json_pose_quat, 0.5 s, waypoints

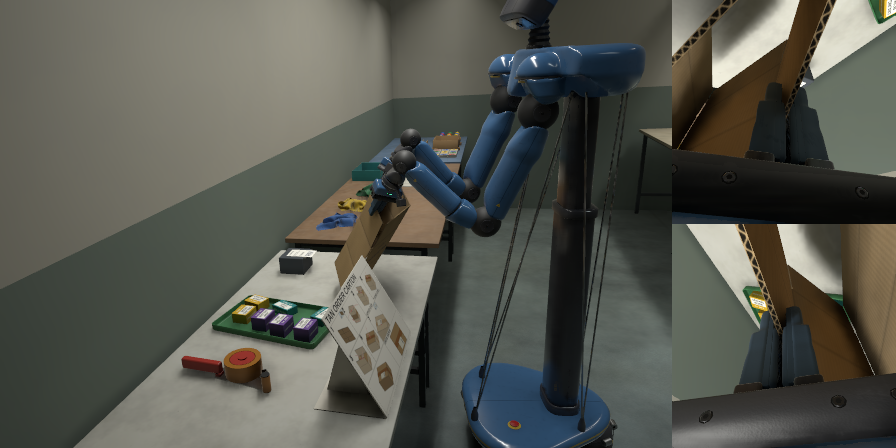R 559 -68 379, 54 10 -84, -80 36 -48, 7. L 575 115 358, 47 -36 -81, 86 39 33, 7. Base. Camera 505 1773 850, 12 -95 -30, -99 -10 -7
{"right": {"position": [0.559, -0.068, 0.379], "rotation": [0.260, -0.554, 0.782, -0.122], "gripper": 0.007}, "left": {"position": [0.575, 0.115, 0.358], "rotation": [0.312, 0.553, 0.773, -0.011], "gripper": 0.007}, "base": [0.000, 0.000, 0.000]}

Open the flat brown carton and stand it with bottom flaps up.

{"right": {"position": [0.560, -0.067, 0.439], "rotation": [0.261, -0.553, 0.782, -0.122], "gripper": 0.000}, "left": {"position": [0.576, 0.113, 0.419], "rotation": [0.314, 0.552, 0.772, -0.012], "gripper": 0.000}}
